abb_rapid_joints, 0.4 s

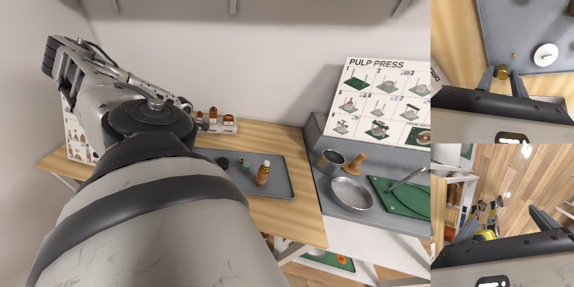R joints -4 122 31 124 -50 91 -135, 292 -278 362, 0 0 -100, 0 -100 0, 110. L joints 72 118 -112 105 89 -51 118, 142 570 30, 0 0 -100, -74 -67 0, 36. Torso joints 475. Base. Head 68 43. Camera 71 77 513, 27 67 -69, 93 -38 0
T_ROB_R: MoveAbsJ [-3.6,121.7,31.0,124.5,-49.5,91.1,-135.2], vmax, fine, tool0;
T_ROB_R: g_MoveTo 110.0;
T_ROB_L: MoveAbsJ [72.0,118.0,-112.0,104.8,88.8,-51.2,117.7], vmax, fine, tool0;
T_ROB_L: g_MoveTo 35.8;
Set_torso [475.1];
Set_base [0.0,0.0,0.0];
Set_head [68.0,43.3];

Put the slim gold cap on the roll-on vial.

T_ROB_R: MoveAbsJ [-3.6,121.6,30.9,124.5,-49.6,91.1,-135.2], vmax, fine, tool0;
T_ROB_L: MoveAbsJ [71.8,118.9,-110.6,105.3,89.2,-52.4,118.3], vmax, fine, tool0;
T_ROB_L: g_MoveTo 0.0;
Set_head [67.9,43.3];
